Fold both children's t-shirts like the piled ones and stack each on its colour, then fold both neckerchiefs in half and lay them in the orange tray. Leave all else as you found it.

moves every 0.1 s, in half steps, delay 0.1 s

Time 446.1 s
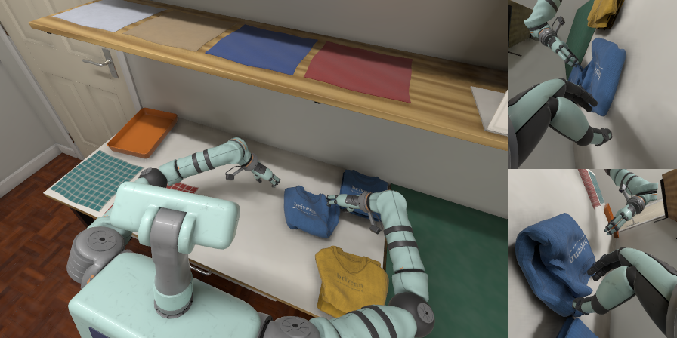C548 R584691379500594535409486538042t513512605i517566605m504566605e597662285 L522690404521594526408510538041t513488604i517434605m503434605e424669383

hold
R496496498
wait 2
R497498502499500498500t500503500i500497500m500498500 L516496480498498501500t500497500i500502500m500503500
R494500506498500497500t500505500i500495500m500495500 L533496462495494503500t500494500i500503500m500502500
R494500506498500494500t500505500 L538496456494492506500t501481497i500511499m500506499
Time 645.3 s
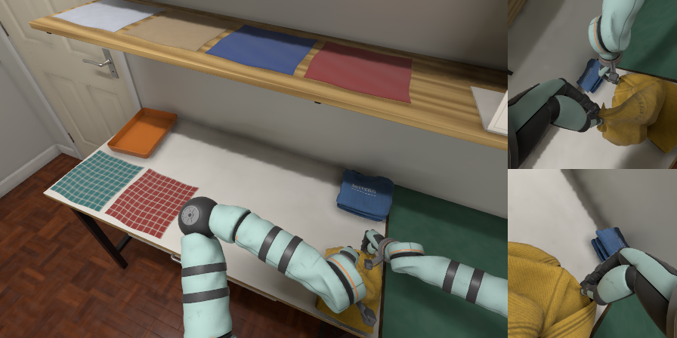C548 R598692341500600505502495600000t513532603i518537604m503536605e643620262 L559654308504599510440510420000t511465604i518457606m504461604e477619320

R515494533510502501500 L501512497e504520507
R515496533509504499500 L502512496e507520507
R513496535511504498500 L502512496e504516507
R514498532512502500500 L501516497
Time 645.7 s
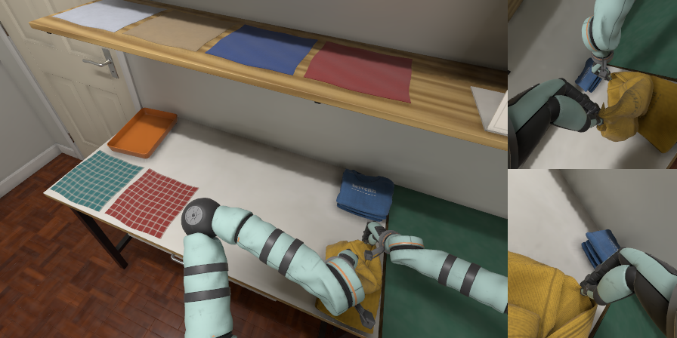C548 R601691349501599512505488599000t512532603i518537604m503536605e641623264 L559657308504599510440510420000t511465604i518457606m504461604e478622321

R511502528510502501500 L502522496497502499500
R511502528509502499500 L504524495496502501500
R512506530509502499500 L502526496496502501500
R514506532512502500500 L502524496496502501500
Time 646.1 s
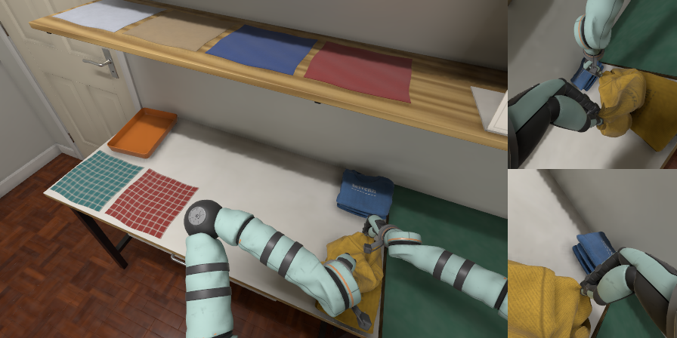C548 R604692357501598519506481598000t512532603i518537604m503536604e640627266 L560662307504600507440508421000t511465604i518458606m504461604e479625322

R512504530512502500500 L503524498
R514502529509502499500e486518512 L503526498498504501500
R513504527509502499500 L502526496497504502500m501508494
R508506523509504499500 L501526494
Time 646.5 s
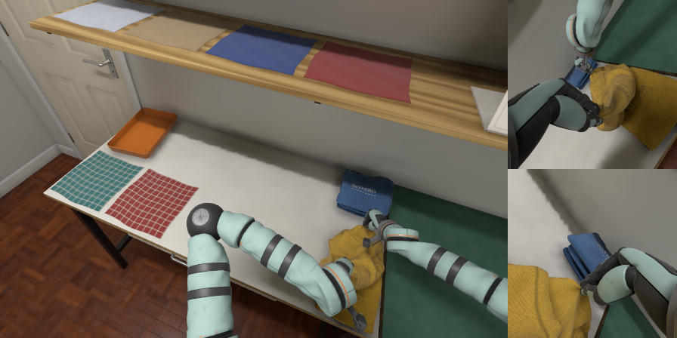C548 R607694364502597525507475596000t512532603i518537604m503536604e638631268 L560669307503600505438506422000t511464604i518457606m504464603e479630323

R506510517507504500500 L504530495498502501500
R507510514506502501500m502489492 L504530495497502502500
R507510514504502499500 L502530496497502502500m501508495e503538505
R507510514506502498500 L502530496498502501500
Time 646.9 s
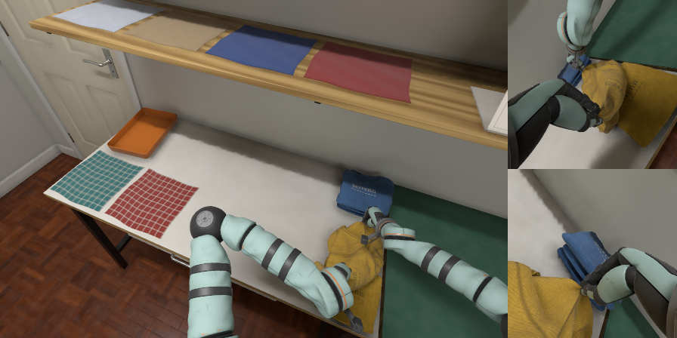C548 R609697369502596530509470595000t512532603i518537604m503536604e637636270 L561676307502600502437503423000t511464604i518457606m504464602e480635324

R507510514506502498500 L502530496498502501500
R507508514506502498500 L504530495497502502500
R506508513506502501500 L504528495497502502500
R504504507503502501500 L501516494
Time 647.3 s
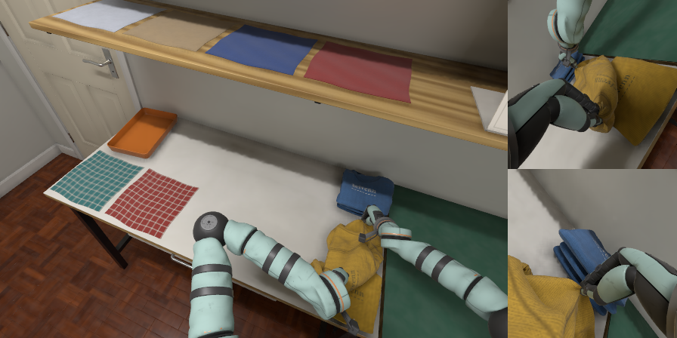C548 R610699373504594533510467594000t512532603i518537604m503536604e634640272 L562683306500600500435500424000t511464604i518457606m504464603e481642325

hold
hold
hold
hold
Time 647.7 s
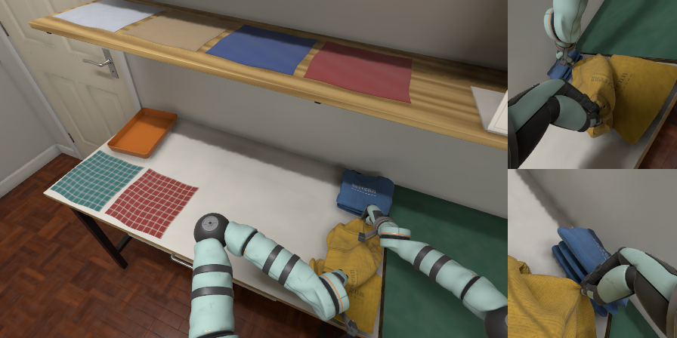C548 R611700374504594534511466593000t512532603i518537604m503536604e634641272 L562685306500600500435500424000t511464604i518457606m504464603e481643325

hold
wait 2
R499504498
R500512500
R501514502
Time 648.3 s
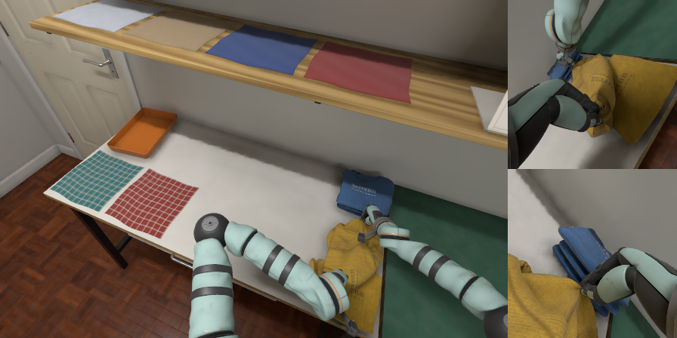C548 R610701374504594534511466593000t512532603i518537604m503536604e633642272 L562685306500600500435500424000t511464604i518457606m504464603e481643325

R503514501
R502514499
R499512498
R499506498
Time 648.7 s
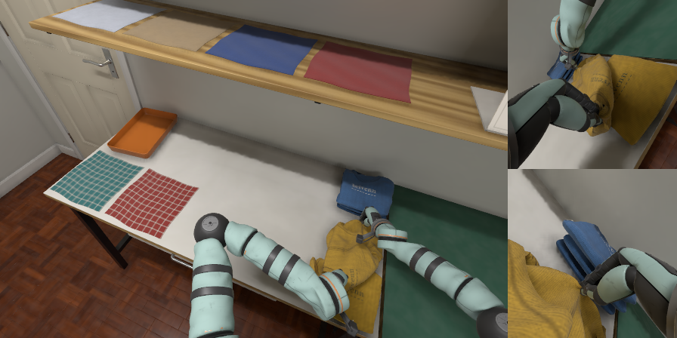C548 R611705375504594534511466593000t512532603i518537604m503536604e632645273 L562685306500600500435500424000t511464604i518457606m504464603e481643325

R501500497
hold
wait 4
R501496494
hold
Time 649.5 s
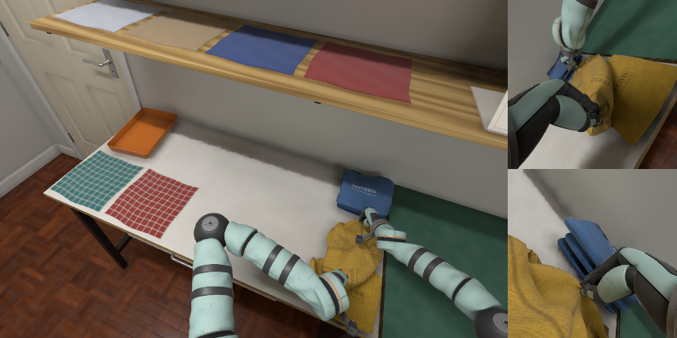C548 R611706375504594534511466593000t512532603i518537604m503536604e632646273 L562685306500600500435500424000t511464604i518458606m504464603e481643325

hold
hold
R499494496t506536479
R500492493t504529485i497484490m501495495
R499492491t502509496i500502499m500510500
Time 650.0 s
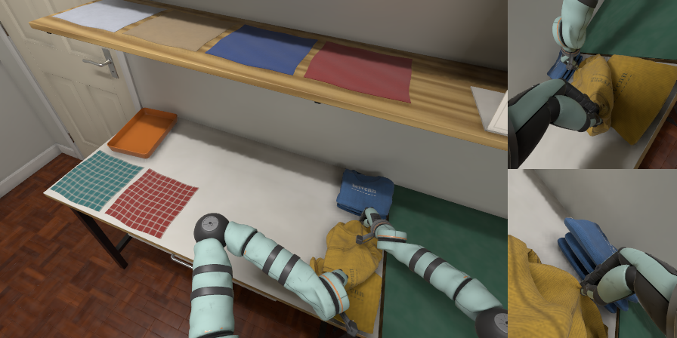C548 R611705375504594534511466593000t513532604i518537604m503536604e632646273 L562685306500600500435500424000t511464604i518458606m504464603e481643325

R498492489t500488501i500519501m500521501
R499490491t500482501i500522501m500524501
R499490491t501480501i499521499
R499492491t500490501i499510500
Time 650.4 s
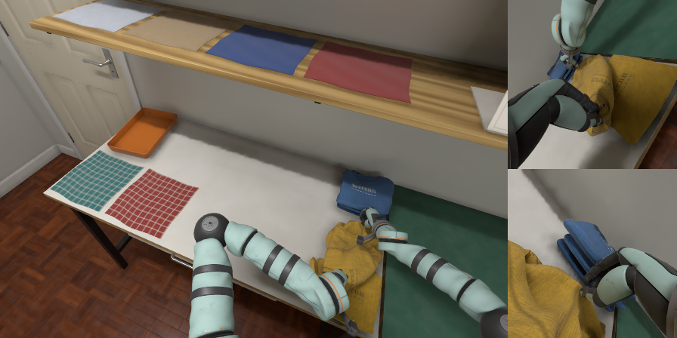C548 R611704374504594534511466593016t513526604i518553605m503554605e634645272 L562685306500600500435500424000t511464604i518458606m504464603e481643325

R499492491t500498500i500502500m500502500
R499490491
R500490493m500499500
R499494496
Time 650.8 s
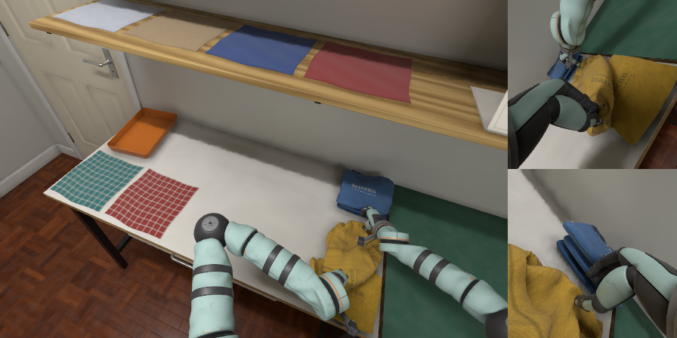C548 R611703372504594534511466593033t513517604i518562605m503562605e635643271 L562685306500600500435500424000t511464604i518458606m504464603e481643325

hold
hold
R499496496
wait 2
R499480496498494501500e495480503
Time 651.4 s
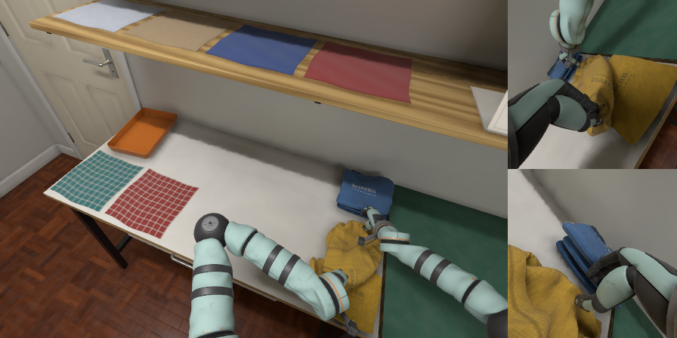C548 R611702372504594534511466593032t513517604i518562605m503562605e636643271 L562685306500600500435500424000t511464604i518457606m504464603e481643325

R498464494494488502500e496464501
R500458493493486500500
R500458493493486500500
R500460493491488501500
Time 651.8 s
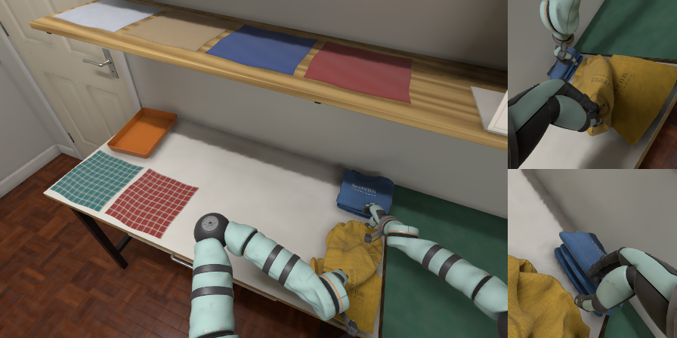C548 R611696371501595530503470595032t513517604i518562605m503561605e636637271 L562685306500600500435500424000t511464604i518457606m504464603e481643325

R502460492491486501500
R503462483491480497500
R506466472488472496500
R506468470488468496500
